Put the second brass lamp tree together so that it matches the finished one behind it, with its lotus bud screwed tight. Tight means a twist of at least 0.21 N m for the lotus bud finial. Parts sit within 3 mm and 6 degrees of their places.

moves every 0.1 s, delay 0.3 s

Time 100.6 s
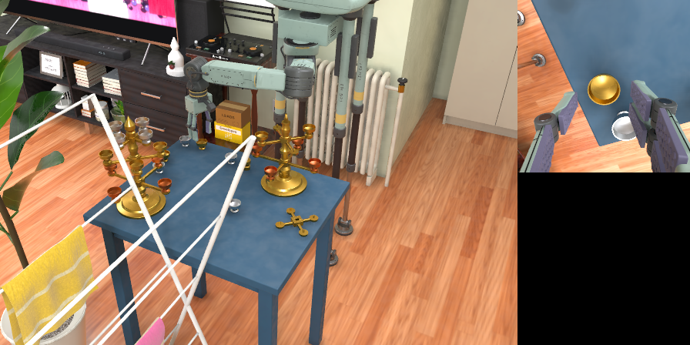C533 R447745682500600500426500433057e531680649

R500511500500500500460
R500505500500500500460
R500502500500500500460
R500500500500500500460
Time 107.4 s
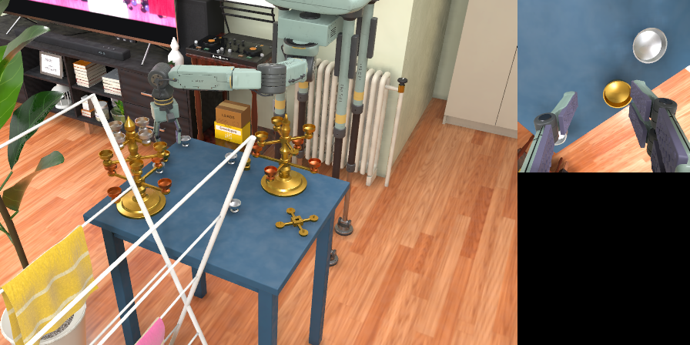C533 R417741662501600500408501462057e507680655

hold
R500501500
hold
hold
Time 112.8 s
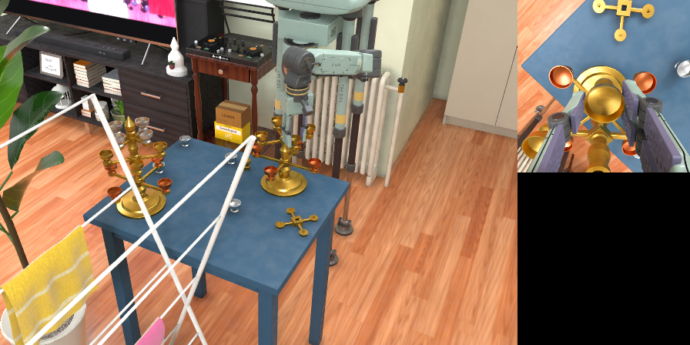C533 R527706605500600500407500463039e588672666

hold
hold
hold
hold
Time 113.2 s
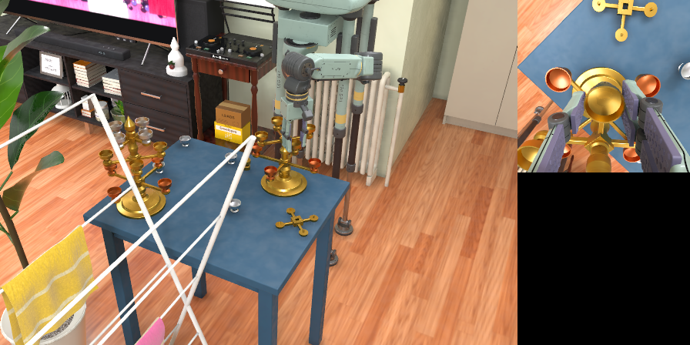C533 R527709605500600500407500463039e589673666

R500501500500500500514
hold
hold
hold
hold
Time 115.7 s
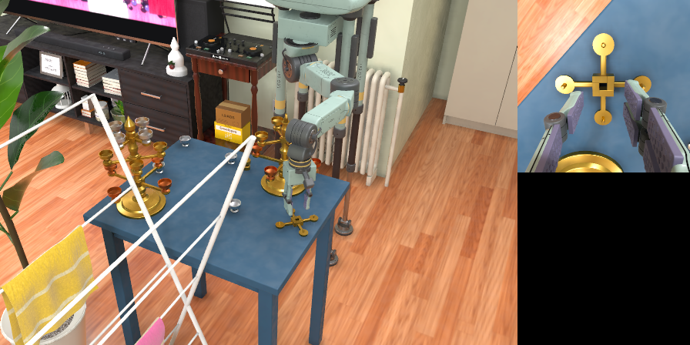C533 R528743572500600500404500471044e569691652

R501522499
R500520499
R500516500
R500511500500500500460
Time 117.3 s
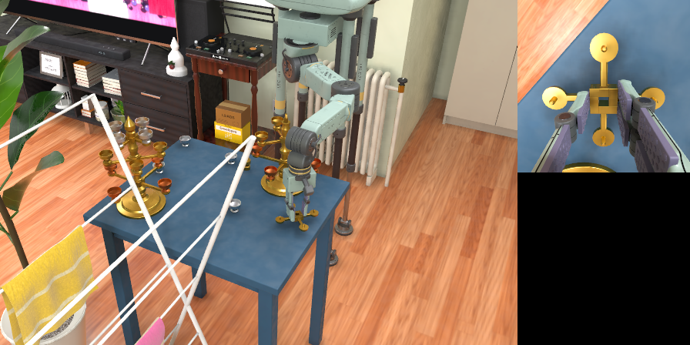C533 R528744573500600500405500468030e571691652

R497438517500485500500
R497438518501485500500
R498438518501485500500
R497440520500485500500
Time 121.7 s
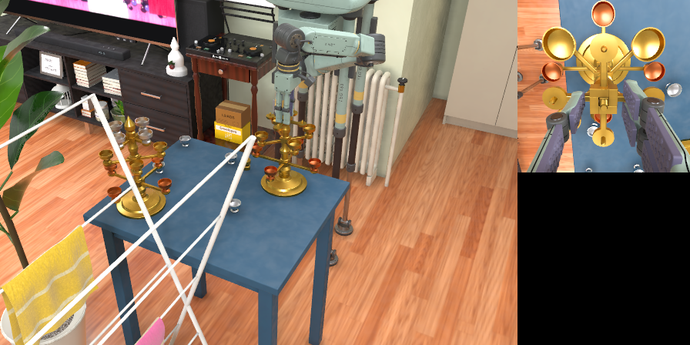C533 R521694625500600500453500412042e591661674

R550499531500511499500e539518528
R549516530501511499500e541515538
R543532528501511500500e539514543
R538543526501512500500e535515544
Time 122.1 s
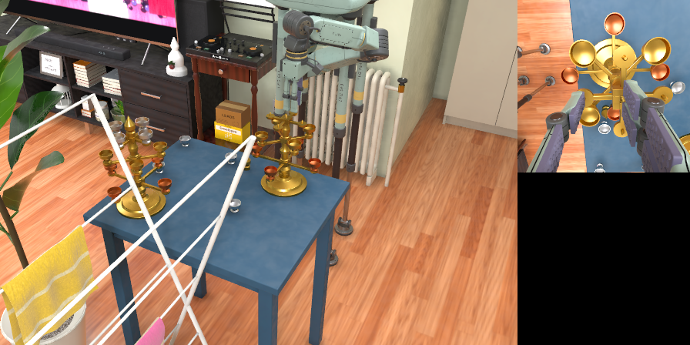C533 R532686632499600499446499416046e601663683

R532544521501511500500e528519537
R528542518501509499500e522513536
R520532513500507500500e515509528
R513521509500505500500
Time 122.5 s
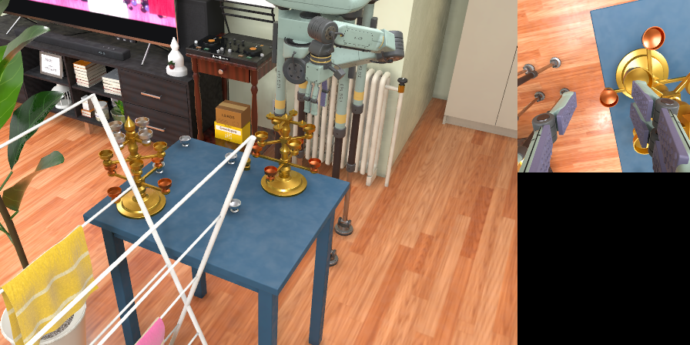C533 R550700643500600500433500426060e616670701

R507513505
R503506502
hold
R501500500500501500500
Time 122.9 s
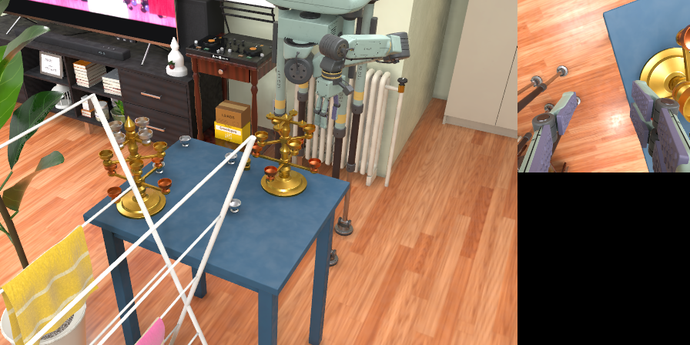C533 R558713648500600500427500432060e621674709

hold
hold
hold
B500498500
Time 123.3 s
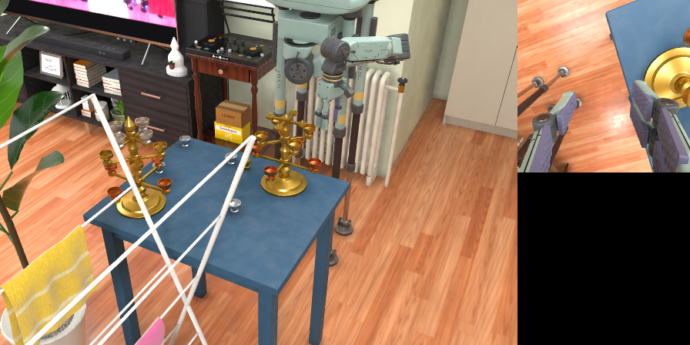C533 R558713648500600500426500433060e622674709

B500493500
B500486500
B500480500
B500476500
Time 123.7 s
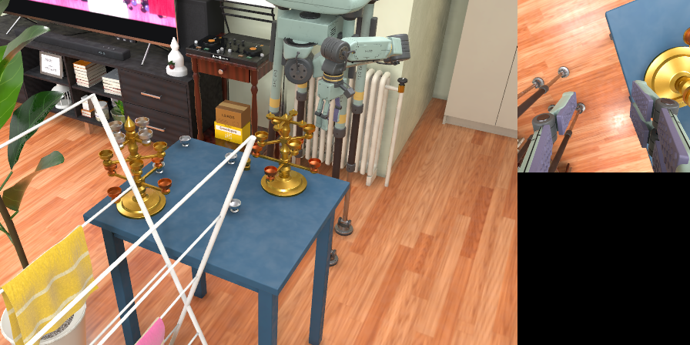C533 R558713649500600500426500433060e621674710

B500471500
B500467500
B500464500
B500461500
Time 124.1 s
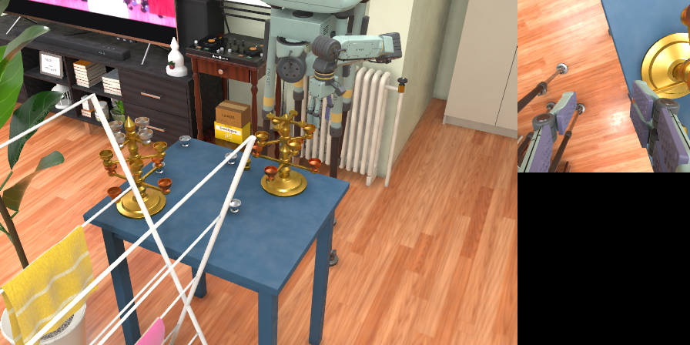C533 R549713653500600500426500433060e612674714

B500459501
B500458501
B500457500
B500456500
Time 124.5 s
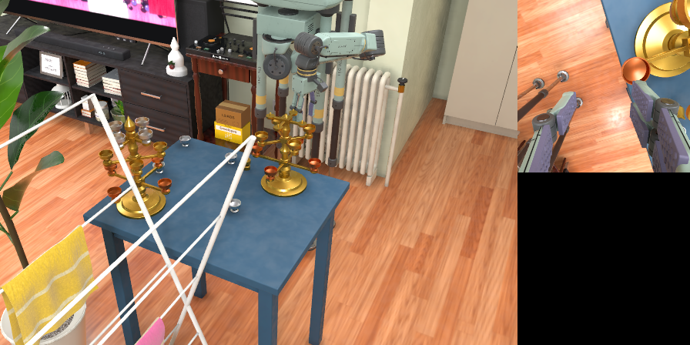C533 R534713661500600500426500433060e598674722

B500457500
B500459500
B500461500
B500465500
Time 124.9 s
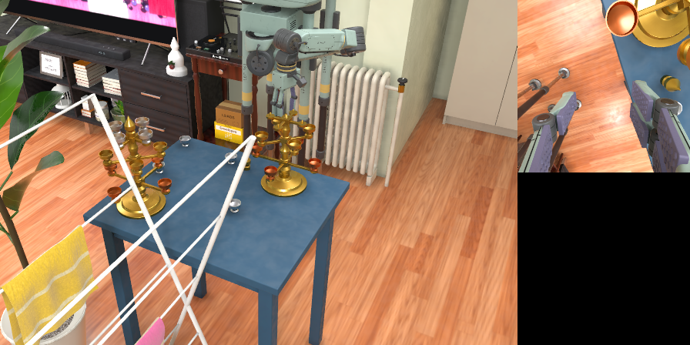C533 R518713670500600500426500433060e581674731

B500469500
B500472500
B500476500
B500482500
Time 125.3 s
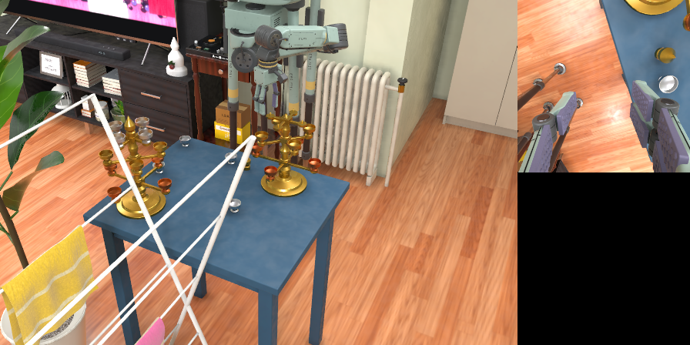C533 R505713677500600500426500433060e568674738

B500488500
B500493500
hold
hold
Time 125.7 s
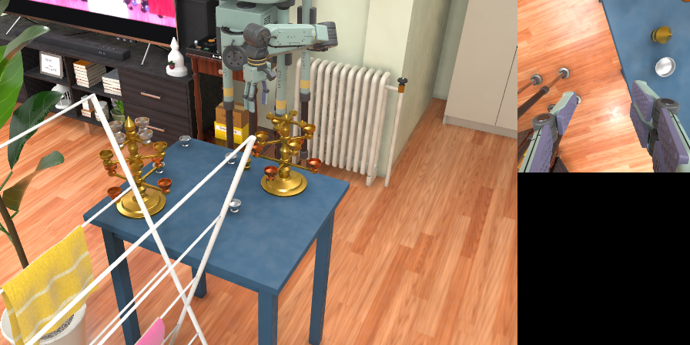C533 R497713681500600500426500433060e561674742

hold
hold
hold
R497505490500500500487
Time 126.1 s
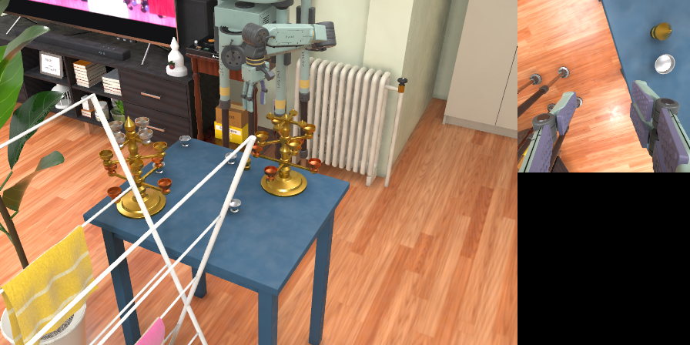C533 R497713681500600500426500433060e560674742

R494511478
R491520466
R490528460
R490534458
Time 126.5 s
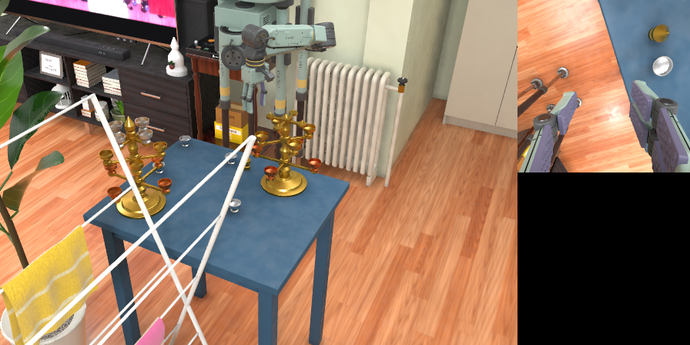C533 R496716677500600500426500433053e559675738

R490538457
R490536462
R492532469
R494524477
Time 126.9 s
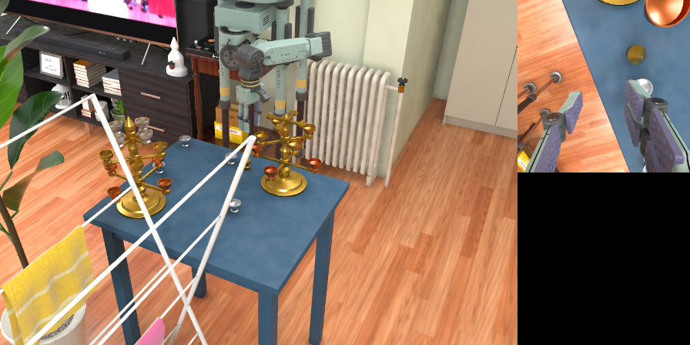C533 R491729660500600501426500433047e553680724

R496516484
R498508491
R499504496
hold
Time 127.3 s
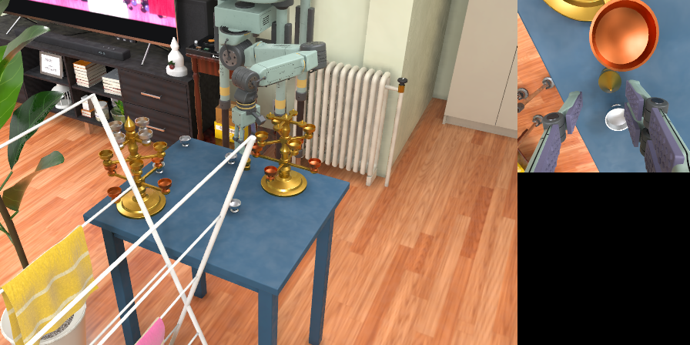C533 R489740649500600501426500433047e549684716

hold
R500500500
hold
R500501500
R500509500
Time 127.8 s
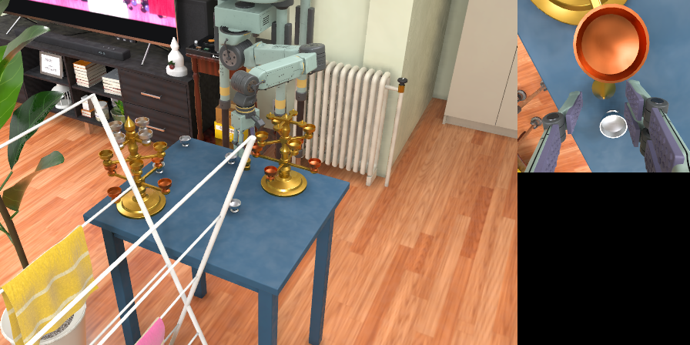C533 R488741648500600500426500433047e549685715

R500517500
R501522499
R501521499
R500517500e501511499
R500512500500500500460e501510499
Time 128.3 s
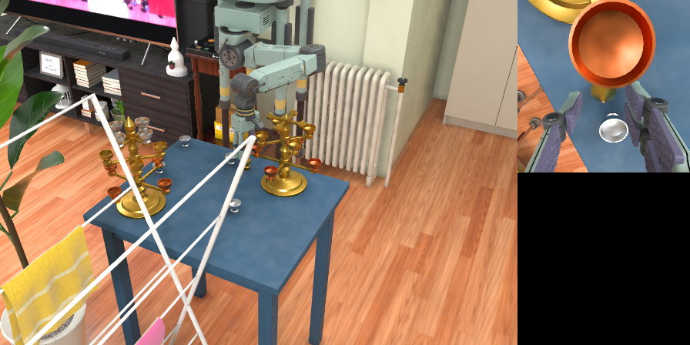C533 R488746648500600500426500433047e549688715

R500506500500500500460
R500502500500500500460
R500500501500500499460
R500500500500500500464
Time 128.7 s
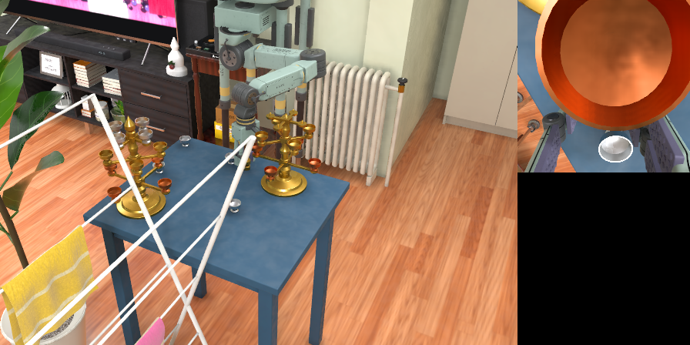C533 R488752648500600500426500433045e550691715

R500500500500500500500
hold
hold
R500498500
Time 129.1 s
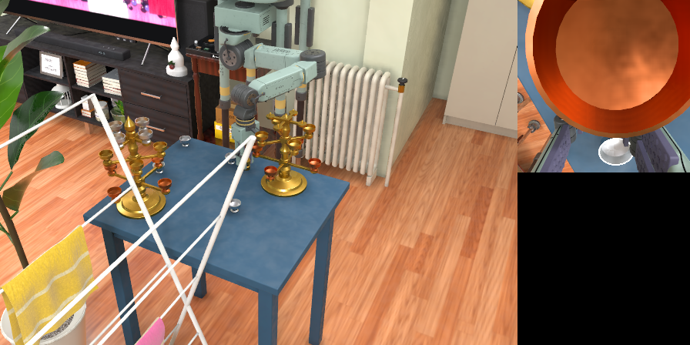C533 R488752648500600500426500433030e550691715

R500487500
R499473500500499500500
R496461502500491500500
R492453503500482500500
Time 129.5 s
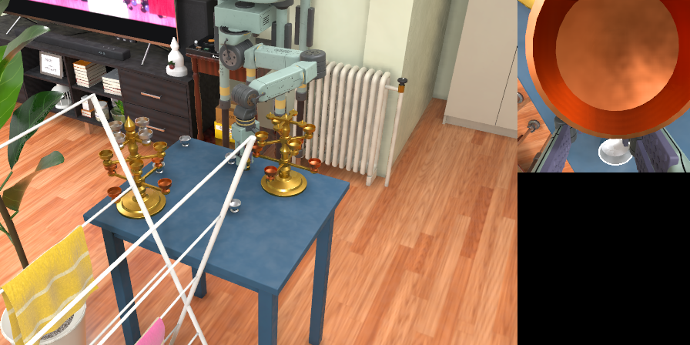C533 R488752648500600500426500433030e549690715

R489447504500475500500
R486443504500471500500
R481442502500469500500
R481445497500470500500
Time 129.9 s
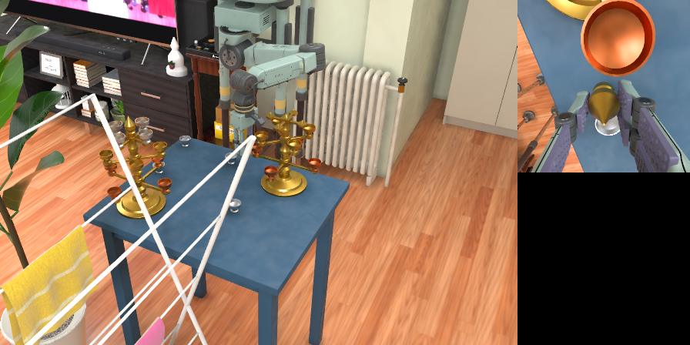C533 R486735649500600500439500421030e547680715

R496450484500470500500
R514452473500469500500e482485490
R525454470500469500500e484494488
R529453470500469500500
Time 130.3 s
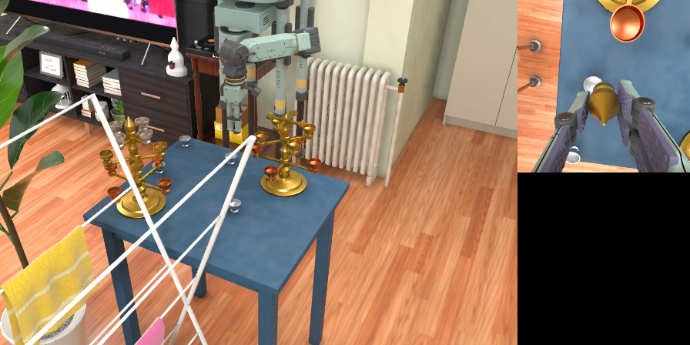C533 R479711648500600500479500402030e539664714

R532454472500469499500e478485491
R535458474499470499500e478486490
R543470476499470499500
R550480479499471499500
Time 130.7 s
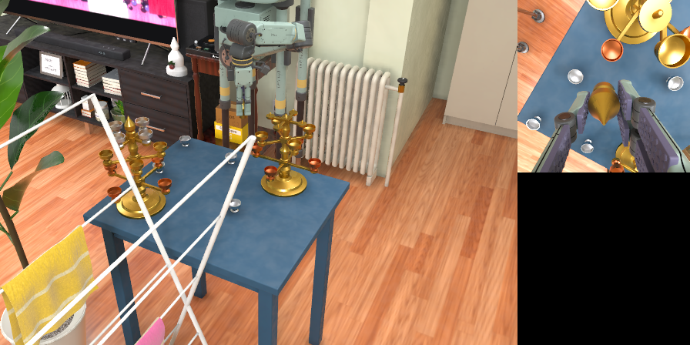C533 R490691636499600501525501403030e530660709

R549494485499474499500
R542504491500479499500
R531508495500484499500
R521506498500489499500
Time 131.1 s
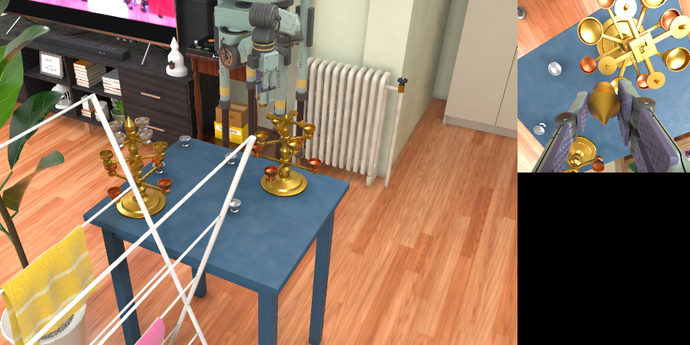C533 R508679626499600500564501423030e525657706

R512504499499494499500
R506502500
R502500500500499500500
hold
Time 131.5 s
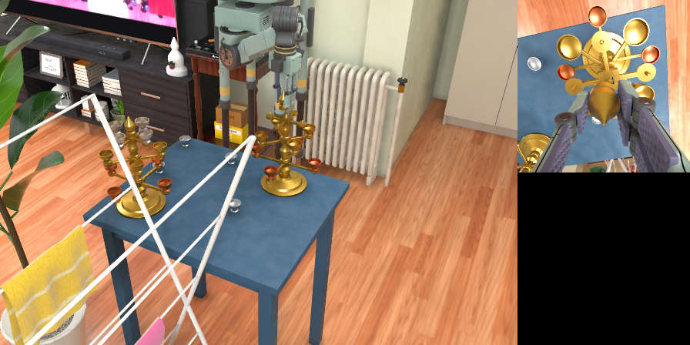C533 R520682625500600500578500438030e526658707

hold
hold
R500504501
R500508501
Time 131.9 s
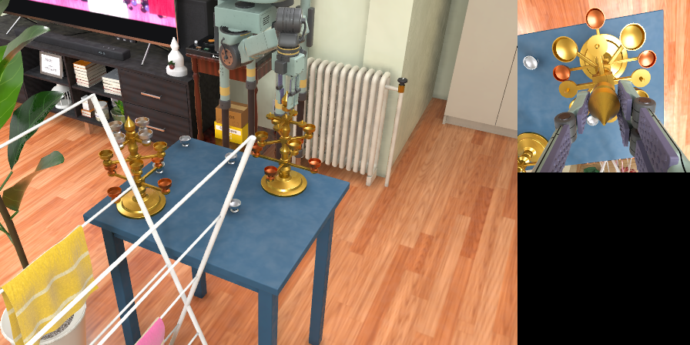C533 R520682624500600500579500439030e526658707

R500509500
R500508500
R500508500
R500507500
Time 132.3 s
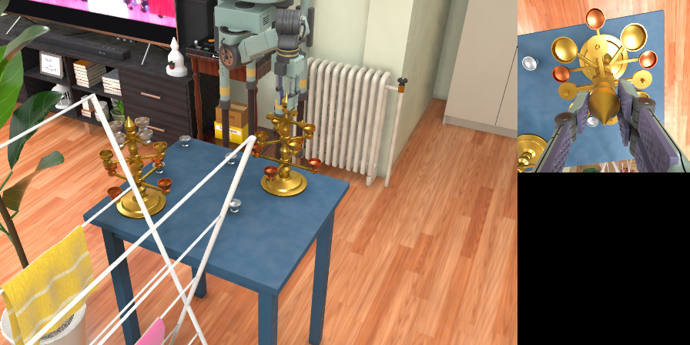C533 R521685625500600500579500439030e528660707

hold
hold
R500501501500524500500
R500501501500549500500
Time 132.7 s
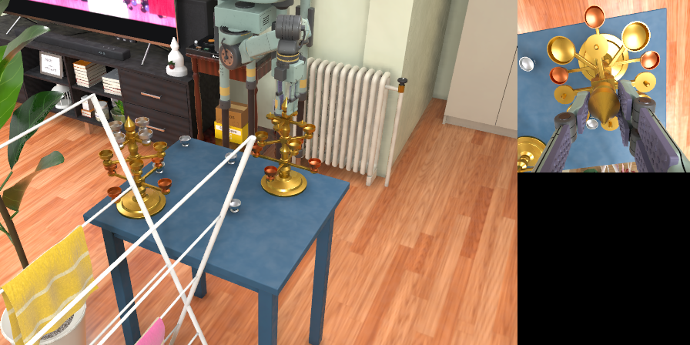C533 R520688624500600500579500439030e530661708

R500501501500560500500
R500501500500561500500
R500501500500560500500
R500501500500561500500
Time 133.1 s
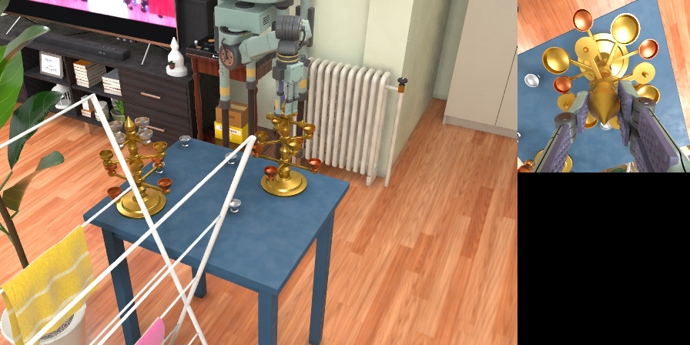C533 R520688624500600500545500410030e530662707

R500501500500560500500
R500501500500561500500
R500501500500560500500
R500501500500560500500
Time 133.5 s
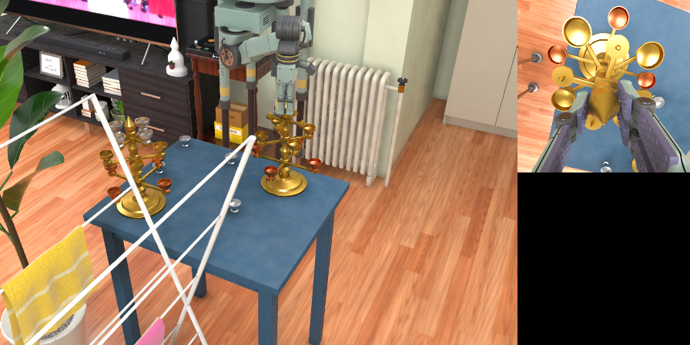C533 R520688624500600500460500409030e530664706

R500501500501560500500
R500501500501561500500
R500501500500561500500
R500501500500560500500
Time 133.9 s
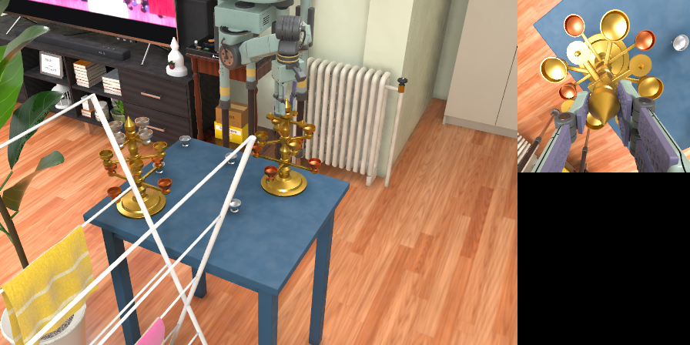C533 R521688625500600500404500473030e530665706

R500501500500560500500
R499501500500561500500
R499501500500561500500
R499501500500561500500
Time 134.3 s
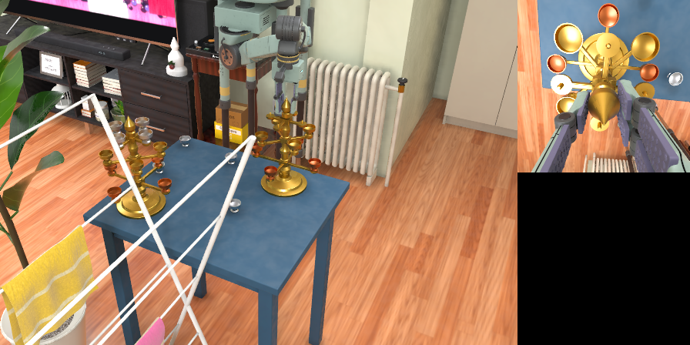C533 R521688624500600501418500557030e530666705

R499501500500561500500
R499501500500559500500
R499501501500560500500e502499502
R499501501500561500500
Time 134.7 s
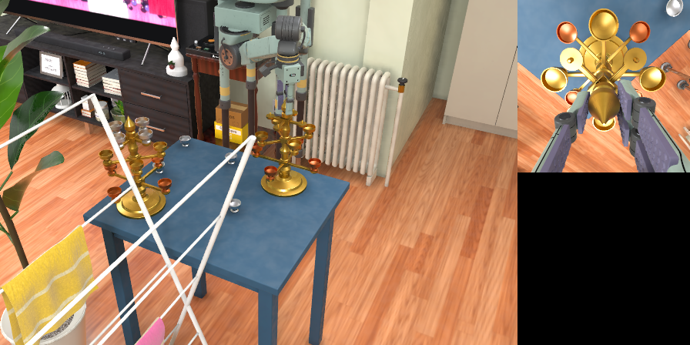C533 R521688624500600500493500600030e531667705

R500501501500561500500
R500501501500561500500
R500501501500561500500
R500501501500557500500e502500502
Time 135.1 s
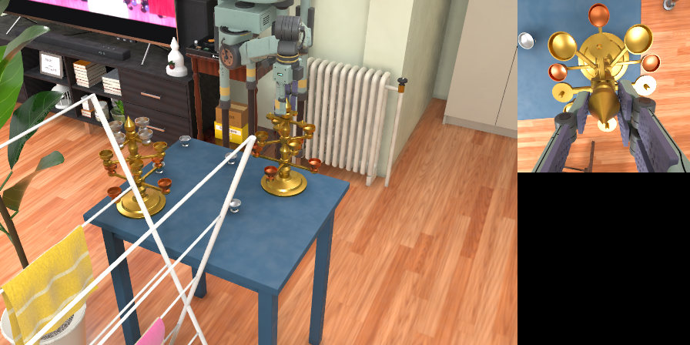C533 R521688624501600500572500569030e531667705

R500501501500536500500
hold
hold
hold
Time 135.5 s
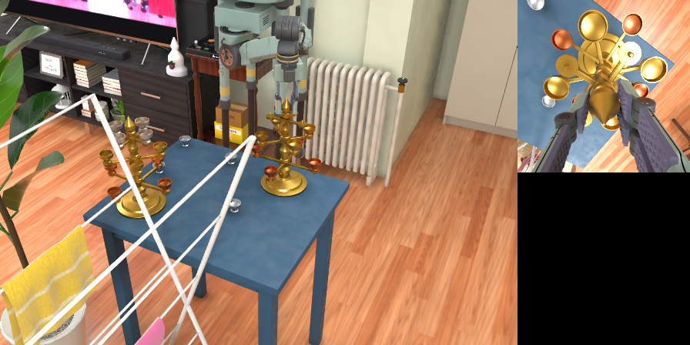C533 R521688624500600499600500494030e531667705

R500501501501500500511
hold
hold
hold
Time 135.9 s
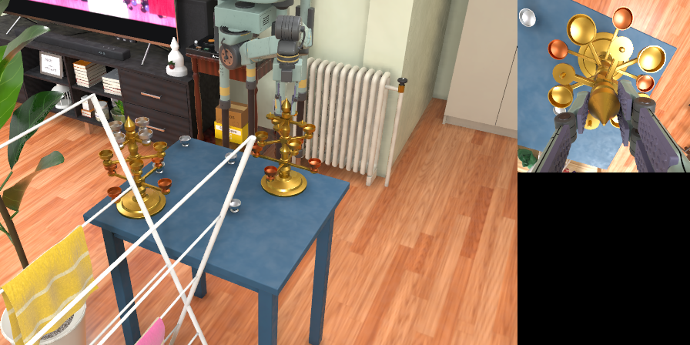C533 R521688624500600499599500489030e531667705

R500500500500487500500
R500500500499464500500
R500500500499447500500
R500500500500442500500
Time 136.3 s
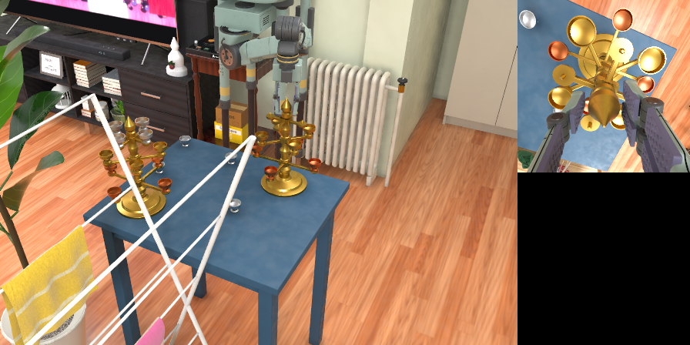C533 R521688625500600500600500490041e531667705

R500500500500441500500
R500500500500441500500
R500500500500440500500
R500500500500442500500
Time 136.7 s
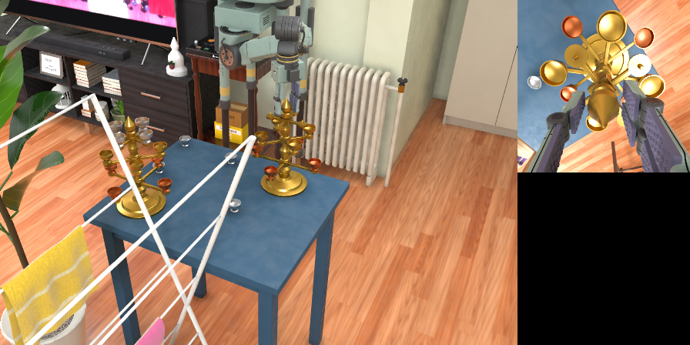C533 R520688625501600500580500560041e531666706

R500500500500442500500
R500500500500442500500
R500500500500442500500
R500500500499441500500
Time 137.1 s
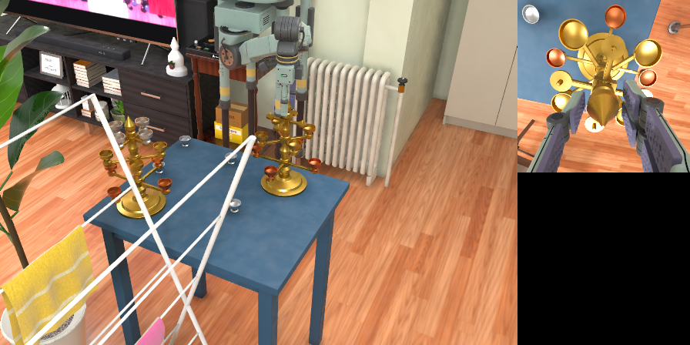C533 R520689625501600500505500600041e531665706

R500499500499440500500
R501499500500441500500
R500500500500442500500
R500501500500442500500
